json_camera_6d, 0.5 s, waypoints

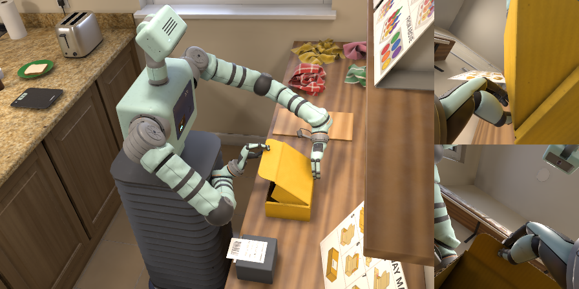R 175 18 1501, 99 -15 -8, -17 -77 -62, 0, tips 14 35 104, 18 45 106, 5 44 105. L 359 109 1535, 10 94 32, 27 -34 90, 20, tips 12 -23 104, 17 -56 105, 3 -56 105. Base. Camera 1162, -11 -76 -64
{"right": {"position": [0.175, 0.018, 1.501], "rotation": [-0.029, -0.624, 0.781, -0.169, -0.767, -0.619], "gripper": 0.000, "thumb": [0.014, 0.035, 0.104], "index": [0.018, 0.045, 0.106], "middle": [0.005, 0.044, 0.105]}, "left": {"position": [0.359, 0.109, 1.535], "rotation": [-0.958, 0.007, 0.286, 0.266, -0.341, 0.902], "gripper": 0.020, "thumb": [0.012, -0.023, 0.104], "index": [0.017, -0.056, 0.105], "middle": [0.003, -0.056, 0.105]}, "base": [0.000, 0.000, 0.000]}

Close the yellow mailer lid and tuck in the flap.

{"right": {"position": [0.208, 0.036, 1.506], "rotation": [-0.021, -0.621, 0.783, -0.181, -0.768, -0.614], "gripper": 0.000, "thumb": [0.016, 0.060, 0.091], "index": [0.016, 0.022, 0.095], "middle": [0.004, 0.035, 0.100]}, "left": {"position": [0.358, 0.110, 1.535], "rotation": [-0.957, 0.003, 0.289, 0.270, -0.341, 0.900], "gripper": 0.020, "thumb": [0.013, -0.024, 0.104], "index": [0.019, -0.056, 0.105], "middle": [0.004, -0.056, 0.106]}, "base": [0.000, 0.000, 0.000]}
